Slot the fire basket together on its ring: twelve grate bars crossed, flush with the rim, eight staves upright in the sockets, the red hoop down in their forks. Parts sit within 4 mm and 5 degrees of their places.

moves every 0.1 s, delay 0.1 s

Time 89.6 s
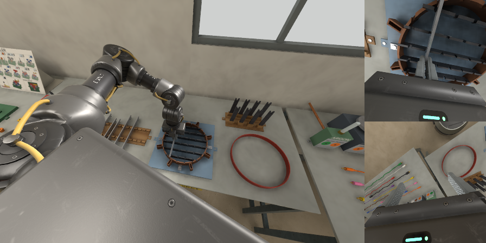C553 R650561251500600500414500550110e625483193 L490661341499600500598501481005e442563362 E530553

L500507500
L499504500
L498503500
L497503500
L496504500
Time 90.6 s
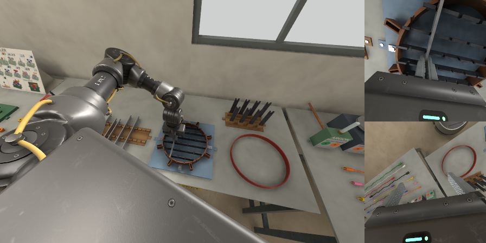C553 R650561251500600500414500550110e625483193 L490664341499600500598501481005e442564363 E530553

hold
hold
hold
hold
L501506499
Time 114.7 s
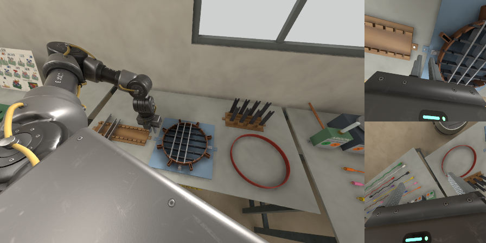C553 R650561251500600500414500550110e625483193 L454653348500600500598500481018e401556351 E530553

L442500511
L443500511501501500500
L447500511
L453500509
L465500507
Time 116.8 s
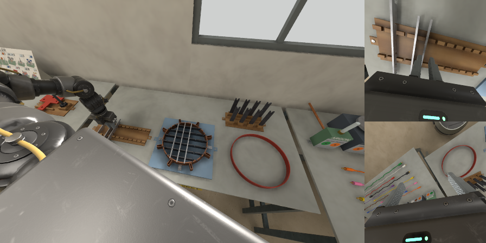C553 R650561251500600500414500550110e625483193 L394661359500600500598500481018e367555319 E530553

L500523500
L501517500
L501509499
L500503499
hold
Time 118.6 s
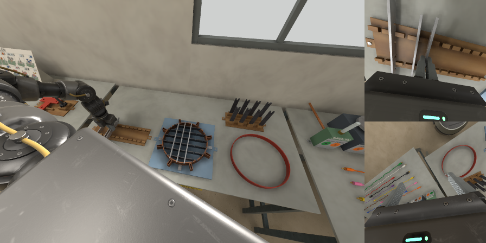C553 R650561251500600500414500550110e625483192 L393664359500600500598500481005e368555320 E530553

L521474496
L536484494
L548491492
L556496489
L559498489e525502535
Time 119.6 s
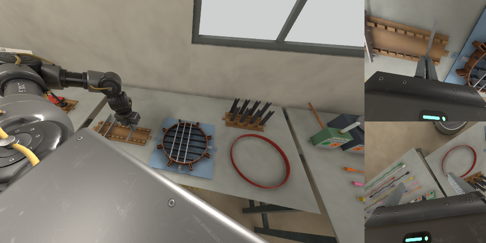C553 R650561251500600500414500550110e625483193 L437653351499600500598501481005e388555342 E530553

L558500488
L558499488
L559499489
L556501489499500500500e562504525
L550503491e556503519
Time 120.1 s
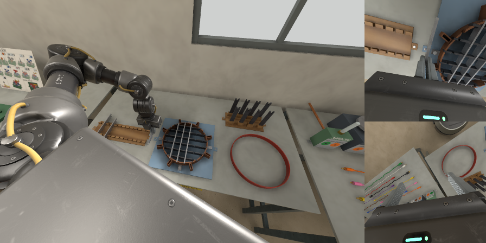C553 R650561251500600500414500550110e625483193 L462653346499600500598501481005e410558355 E530553

L539505493
L527508494
L513512497
L504513499
L499509500
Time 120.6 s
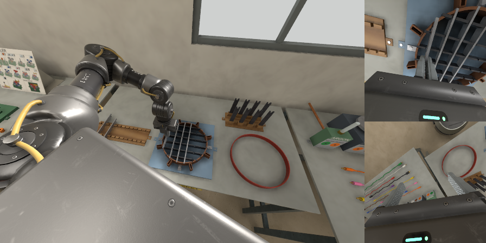C553 R650561251500600500414500550110e625483193 L479657343499600500598501481005e429561361 E530553

hold
hold
hold
hold
hold
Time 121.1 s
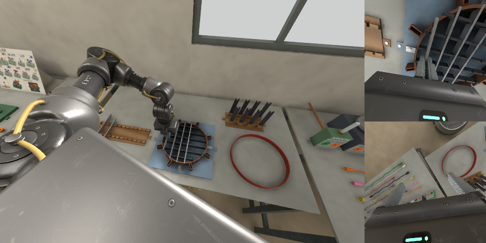C553 R650561251500600500414500550110e625483193 L479659343499600500598501481005e429563361 E530553

L501504500
L502507500
L502511499
L501511500
L500510500
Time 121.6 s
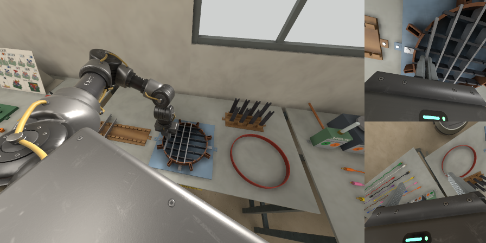C553 R650561251500600500414500550110e625483193 L480663343499600500598501481005e430565361 E530553

L500507500
L499504500
L498504500
L497504500
L496504500
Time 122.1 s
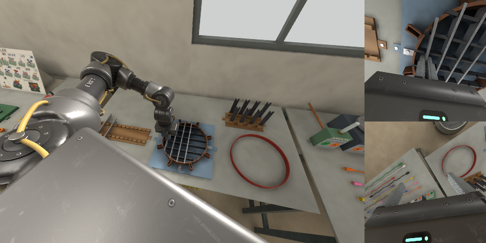C553 R650561251500600500414500550110e625483193 L480664343500600500598500481005e430566361 E530553

L499505500
L502506499
L501508499
L500511500
hold
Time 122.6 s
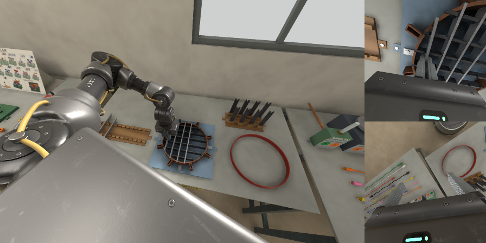C553 R650561251500600500414500550110e626484193 L480664343499600500598501481005e431567361 E530553

hold
hold
hold
L501506499
L503503499
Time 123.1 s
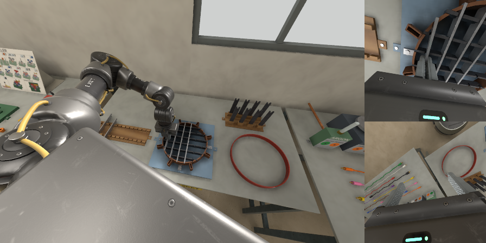C553 R650561251500600500414500550110e626484193 L480664344500600500598500481005e430567361 E530553

L504502499
hold
L502502499
L499502500
L497502500
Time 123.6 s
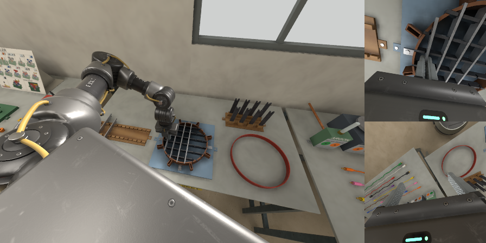C553 R650561251500600500414500550110e626483193 L480664343499600500598501482005e431566361 E530553

L495502501
L495502501
L496502501
L498502500
L501502500
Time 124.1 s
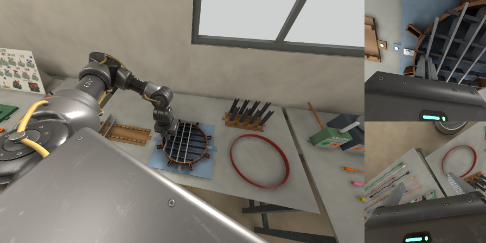C553 R650561251500600500414500550110e625483193 L479664343500600499598500481005e428567360 E530553

L501504500
L501505500
hold
hold
hold
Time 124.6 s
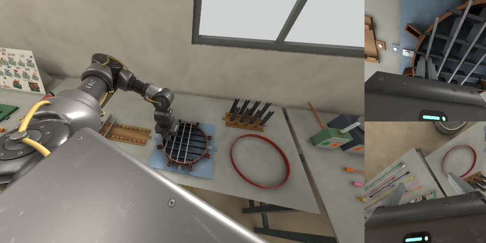C553 R650561251500600500414500550110e625483193 L479666343499600500598501481005e430568360 E530553

L500500500500500500514
hold
hold
hold
hold
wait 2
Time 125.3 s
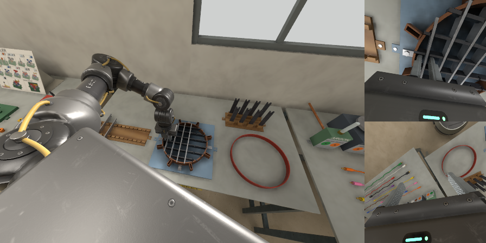C553 R650561251500600500414500550110e625483193 L479666343499600500598501481019e430568360 E530553

hold
L500493500
L500484500e500488502
L498476501e497482502
L493474501e491480501
L482476504501500500500e477481498
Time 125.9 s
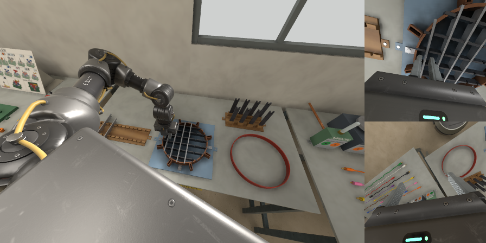C553 R650561251500600500414500550110e625483193 L479660343499600500598500481019e429564361 E530553

L469482506
L455490509
L447495511
L443499512
L442500512
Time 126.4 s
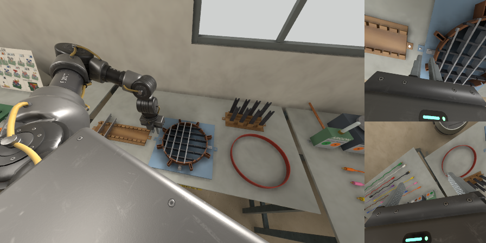C553 R650561251500600500414500550110e625483193 L458653347500600500598500481019e405557353 E530553

L443500512
L443500512e449492465
L443500512
L444500512
L448500511
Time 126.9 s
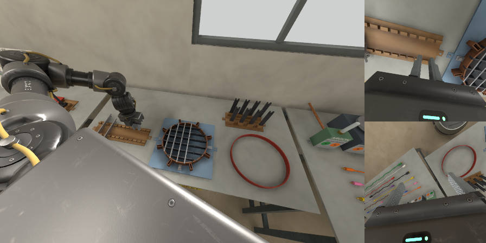C553 R650561251500600500414500550110e625483193 L433653353500600500598500481019e384555340 E530553

L455500510
L466500507
L477500505
L489499503500501500500
hold
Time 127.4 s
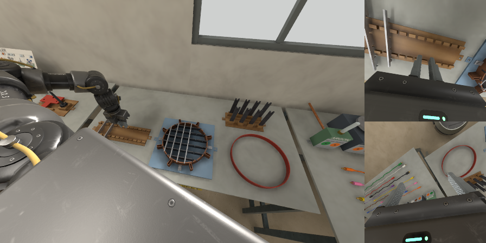C553 R650561251500600500414500550110e625483193 L415653356500600500598500481019e372554326 E530553

hold
L500500500
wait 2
L492501501
L483503502
L469505504
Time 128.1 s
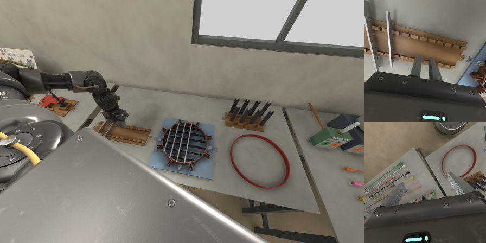C553 R650561251500600500414500550110e625483193 L413653357500600500598500480019e371554326 E530553

L459507506
L451509507500499500500
L450511507
L457515506
L469518504
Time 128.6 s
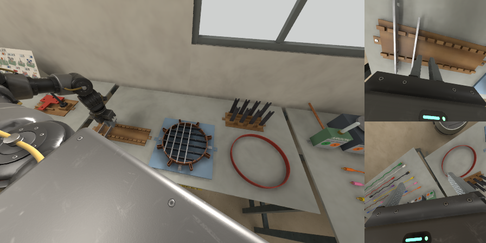C553 R650561251500600500414500550110e625483193 L391658360500600500598500481019e366554317 E530553

L483523503
L494525501
L500523500
L501517500
L501509500501500500500
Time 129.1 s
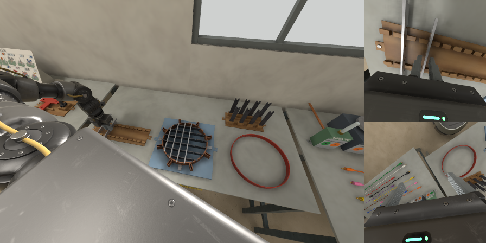C553 R650561251500600500414500550110e625483192 L386669360500600500598500481019e368556321 E530553

hold
L500500499
L500500500500500500482
hold
L500500500
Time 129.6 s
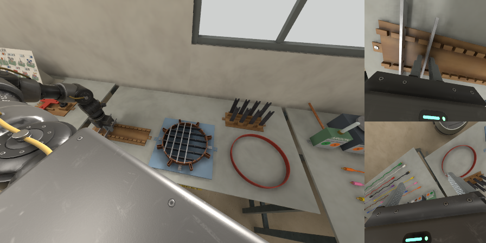C553 R650561251500600500414500550110e625483193 L386670360500600500598500481010e369556322 E530553

hold
hold
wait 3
L500491500
L500483500
L500472500
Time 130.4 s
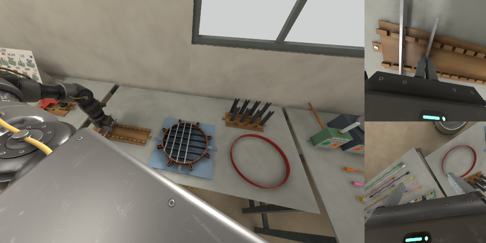C553 R650561251500600500414500550110e625483192 L386669360500600500598500481005e368556321 E530553

L502467500
L510468499
L520475496
L536484493
L547491491
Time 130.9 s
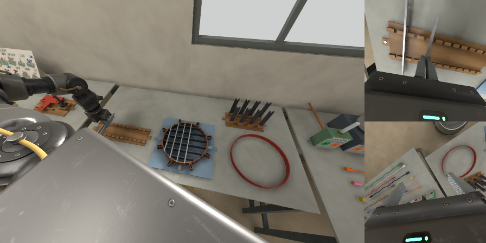C553 R650561251500600500414500550110e625483193 L390656360500600500598500481005e365553316 E530553

L556495490
L558498489
L559500488
L559500488e528502537
L559500489e533500539
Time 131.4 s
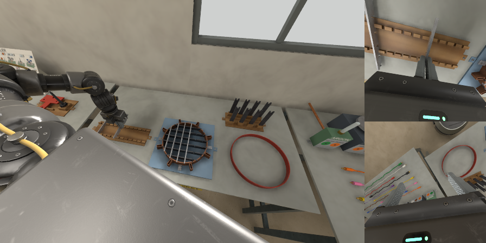C553 R650561251500600500414500550110e625483193 L415653355499600500598501481005e371555326 E530553

L559499490e538500540
L558500488e543504539
L559499487e549503539
L558499488
L557499489
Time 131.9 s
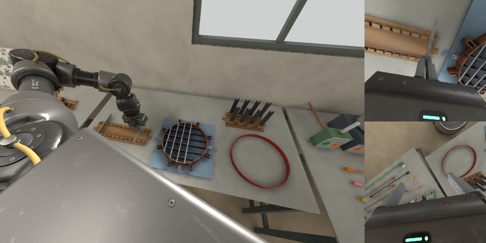C553 R650561251500600500414500550110e625483193 L447653349500600501598501481005e396556349 E530553

L558499489
L559500488
L558500488
L558499488e564502518
L559499489e565500514
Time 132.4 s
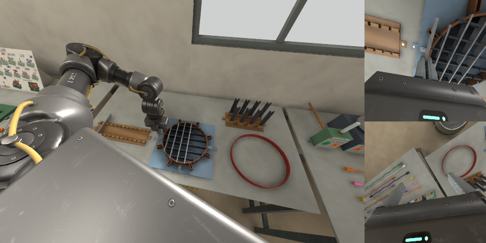C553 R650561251500600500414500550110e625483192 L472653344499600501598501481005e420559359 E530553

L558499488e564501509
L557499488499499500500e561503504
L558499488e561501500
L558499489e564493496
L558499489e562489493
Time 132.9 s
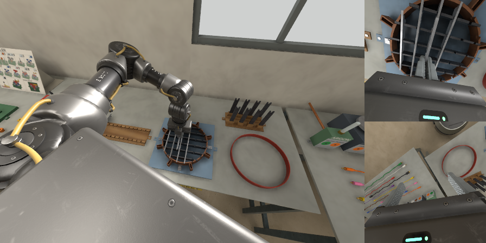C553 R650561251500600500414500550110e625483193 L500653339499600500598501482005e451559363 E530553

L554500490
L548503490
L538506492
L525509495
L512512498
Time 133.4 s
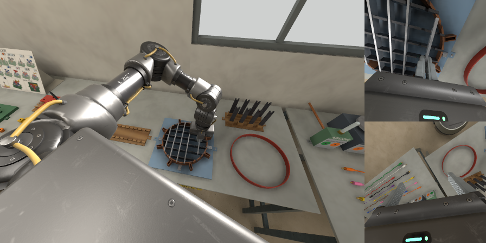C553 R650561251500600500414500550110e625483193 L526655334499600500598501482005e479559357 E530553

L504513500
L500509500
hold
hold
L499499500
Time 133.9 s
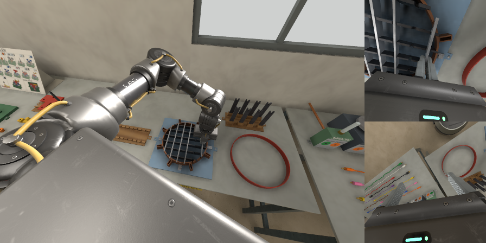C553 R650561251500600500414500550110e625483192 L528659333500600500598500482005e481562356 E530553

hold
hold
hold
L500503500
L499507501
L499511501
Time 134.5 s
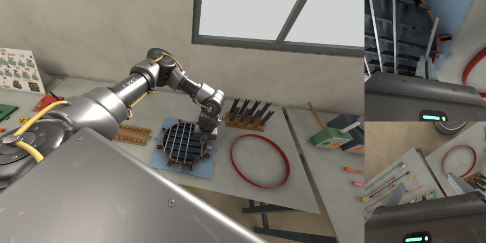C553 R650561251500600500414500550110e625483193 L528660333500600500598500482005e480562356 E530553

L499511501
L499510500
L500507499
L501504499
L503505499
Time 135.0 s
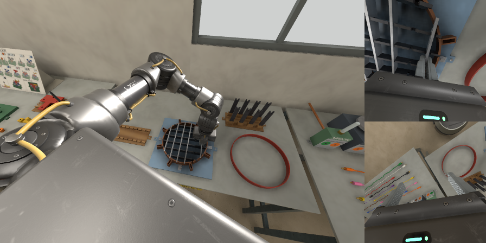C553 R650561251500600500414500550110e625483193 L528664334500600500598500482005e480566356 E530553

L504505499
L504505499
L500502500
L497501500
L498503500
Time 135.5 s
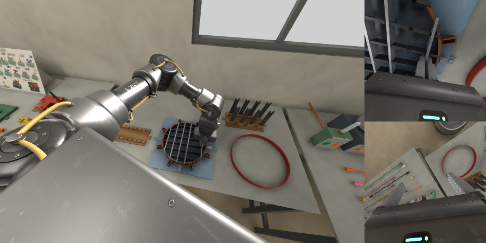C553 R650561251500600500414500550110e625483193 L528666333500600500598500482005e481567356 E530553

L499504500
L500504500
L500501500
hold
hold
L500501500500500500514
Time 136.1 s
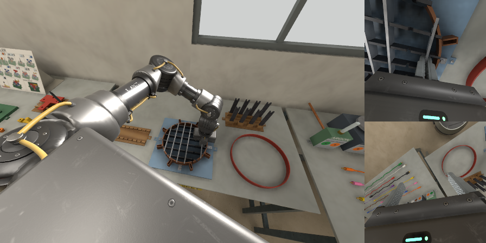C553 R650561251500600500414500550110e625483193 L528667334500600500598500482005e481568355 E530553

hold
hold
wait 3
L500492500
L499483500
L497474501
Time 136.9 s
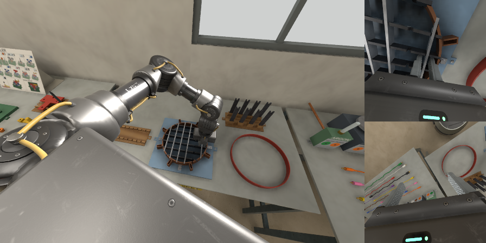C553 R650561251500600500414500550110e625483193 L528666333500600500598500482019e481567355 E530553

L493471501e493476506
L481474503
L467480504
L452489507500500500500
L443495508
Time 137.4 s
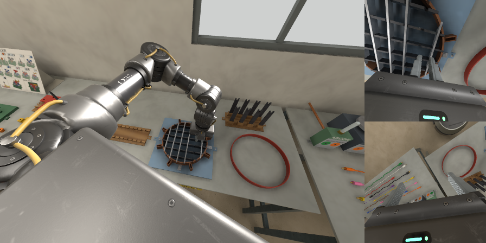C553 R650561251500600500414500550110e625483193 L519653335500600500598500482019e469557361 E530553

L438499509
L439500508
L439500508e439495502
L439500508
L440500508
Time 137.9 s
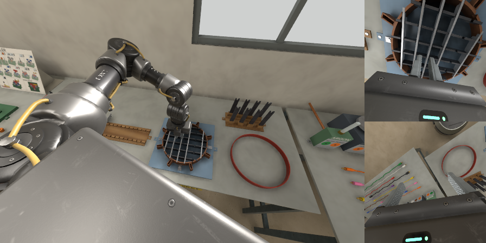C553 R650561251500600500414500550110e625483192 L493653338500600500598500482019e446557363 E530553

L439501509
L439501509
L439500508
L439500508501501500500
L440500508e437494467
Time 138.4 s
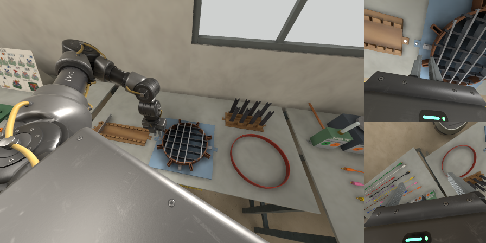C553 R650561251500600500414500550110e625483192 L464653342500600500598500482019e412556356 E530553

L440500508e440496462
L440500509e444495459
L439500508e446499454
L439499509
L439500508
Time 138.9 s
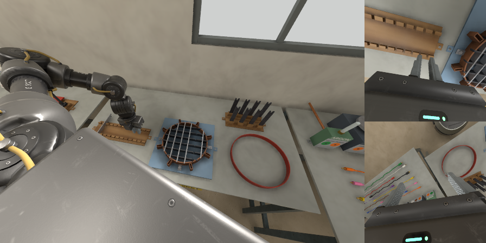C553 R650561251500600500414500550110e625483192 L434653346501600500598500481019e382554338 E530553

L440500509
L444500508
L449500507
L462499505
L475500503
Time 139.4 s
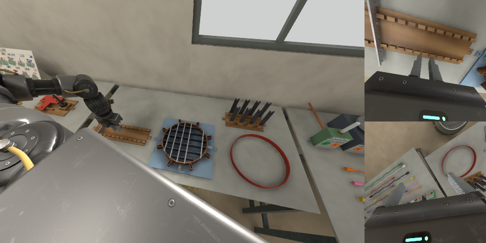C553 R650561251500600500414500550110e625483193 L406653350501600500598499481019e365555316 E530553

L488500502
L495500501500500501500
hold
hold
L501500500
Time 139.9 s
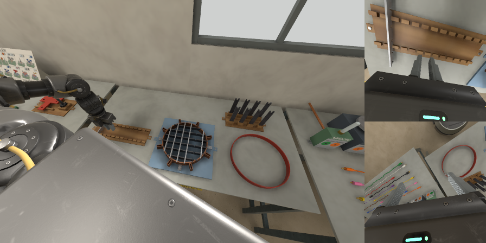C553 R650561251500600500414500550110e625483193 L399653351500600500598500481019e363555312 E530553

hold
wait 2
L493501503
L484502507
L471504513
L462506518
